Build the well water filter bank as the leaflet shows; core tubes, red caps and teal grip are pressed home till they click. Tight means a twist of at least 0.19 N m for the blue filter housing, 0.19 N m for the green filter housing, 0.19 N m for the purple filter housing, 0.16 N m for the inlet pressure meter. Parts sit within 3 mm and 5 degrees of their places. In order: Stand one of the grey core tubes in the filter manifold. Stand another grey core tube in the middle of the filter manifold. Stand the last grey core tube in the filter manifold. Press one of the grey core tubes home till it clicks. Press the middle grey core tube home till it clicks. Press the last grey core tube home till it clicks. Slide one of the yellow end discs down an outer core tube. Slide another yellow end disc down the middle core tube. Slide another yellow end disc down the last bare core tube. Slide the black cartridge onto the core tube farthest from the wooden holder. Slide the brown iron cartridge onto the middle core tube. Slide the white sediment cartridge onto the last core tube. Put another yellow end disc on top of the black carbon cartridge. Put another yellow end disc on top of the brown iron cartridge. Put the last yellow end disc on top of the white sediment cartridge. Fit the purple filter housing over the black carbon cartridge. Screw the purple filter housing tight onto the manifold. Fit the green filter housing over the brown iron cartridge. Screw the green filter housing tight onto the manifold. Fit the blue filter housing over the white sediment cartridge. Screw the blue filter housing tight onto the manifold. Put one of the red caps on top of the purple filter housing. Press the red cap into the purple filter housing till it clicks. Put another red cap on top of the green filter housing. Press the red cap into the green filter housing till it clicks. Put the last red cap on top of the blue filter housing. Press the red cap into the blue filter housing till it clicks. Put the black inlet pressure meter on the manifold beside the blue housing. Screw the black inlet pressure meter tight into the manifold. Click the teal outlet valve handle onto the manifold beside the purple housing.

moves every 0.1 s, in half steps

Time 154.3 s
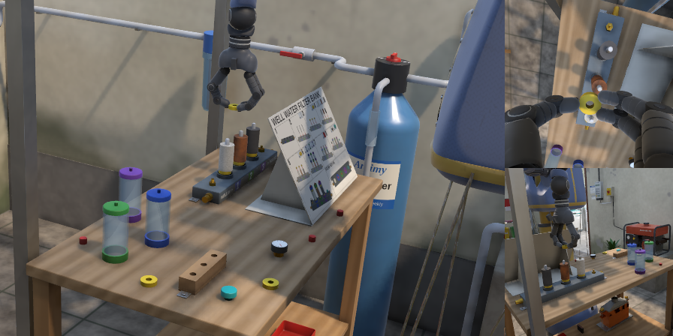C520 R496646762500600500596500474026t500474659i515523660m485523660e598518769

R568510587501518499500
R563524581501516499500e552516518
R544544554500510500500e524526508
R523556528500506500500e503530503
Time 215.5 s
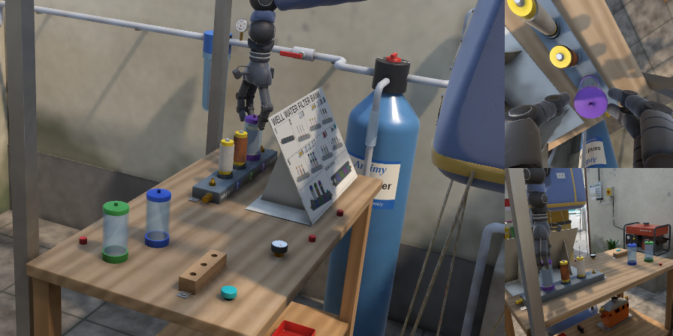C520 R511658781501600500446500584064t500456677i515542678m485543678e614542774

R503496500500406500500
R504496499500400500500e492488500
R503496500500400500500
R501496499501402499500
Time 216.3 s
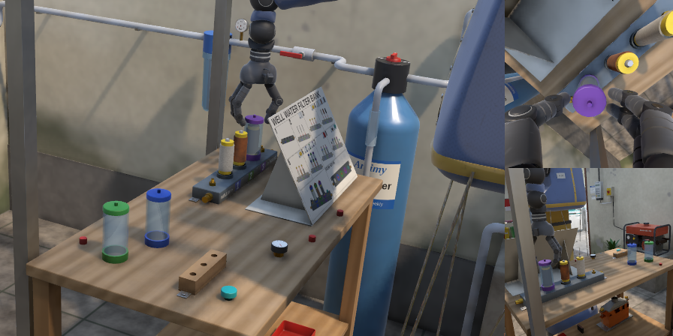C520 R512658782501600500410501457064t500456677i515542678m485543678e613536774

R499496499500400500500e486482497
R501496499501400499500
R499494499501400499500
R500498497500400500500
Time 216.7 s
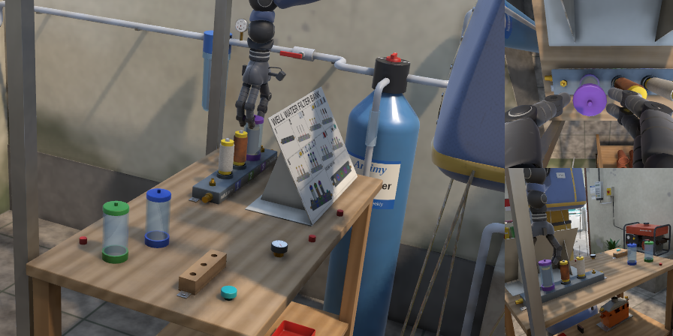C520 R511658782501600500462501407064t500456677i515542678m485543678e611532774

R497496497500400500500e486486497
R500496497500400500500
R497494497500400500500
R500496497501400499500e482482495
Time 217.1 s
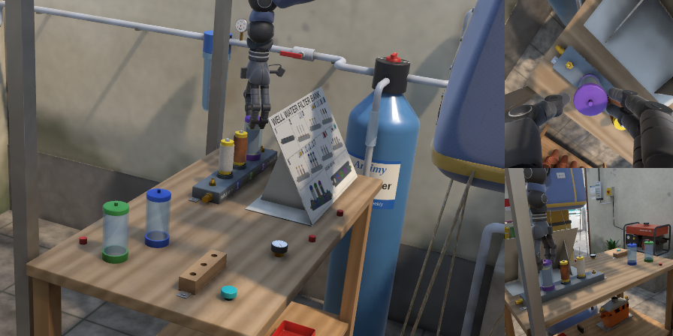C520 R511658782501600500526500403064t500456677i515542678m485543678e609529773

R499496496500400500500
R500496494500400500500
R502496496500400500500e482480492
R499496496500400500500
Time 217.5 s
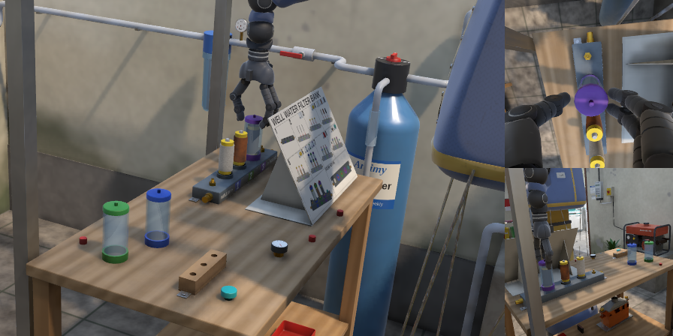C520 R510658782501600500589499455064t500456677i515542678m485543678e607523773

R500496494500400500500
R502496493501400499500t500505500i500495500m500495500
R503494494501400499500
R502496496500410500500t500505500m500495500e482478492
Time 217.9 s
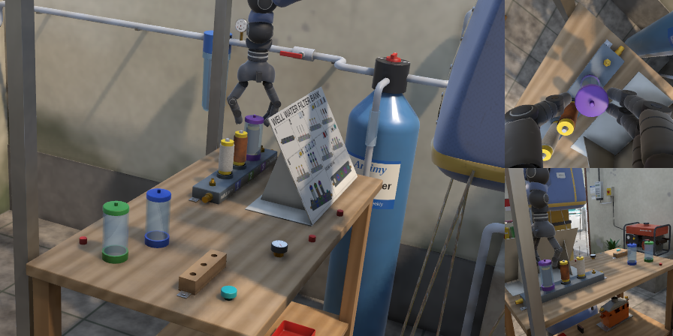C520 R510658781501600501598499517060t500458677i515541678m485541678e605519772

R500496497500446500500t500505500i500501500m500495500
R500496497500480500500t500505500m500500501
Rt500505500m500499500
Rt500505500m500500499
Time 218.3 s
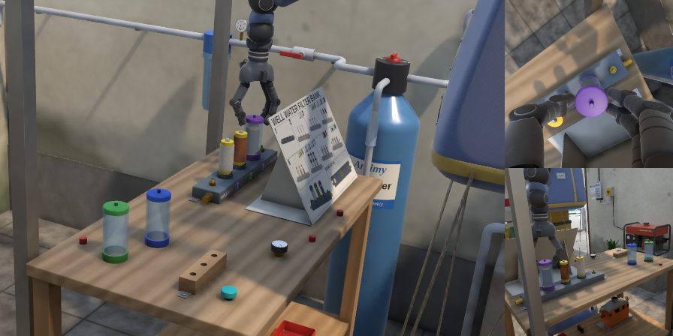C520 R510658781501600501587499549053t500464677i515541678m485540679e604516771

R500496497500508500500t500501500m500499499e499520501
R500496497500528500500t500506499i500495500m500493499e508538506
R501498499500554500500t500512497i500489499m500486498
R501498499500578500500t500517495i500486498m500483497
